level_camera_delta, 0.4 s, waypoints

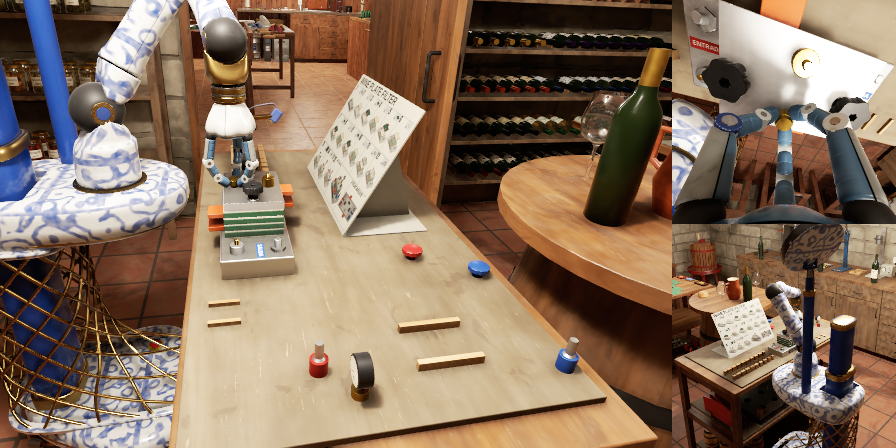R -183 337 848, 1 100 1, -3 1 -100, 16, tips 0 -15 146, 14 6 146, -14 9 146. Base. Camera 479, 2 45 89, 100 -4 0

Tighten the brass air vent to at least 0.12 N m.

R500500500501594501505t500526483i466483472m532479472 B500500500
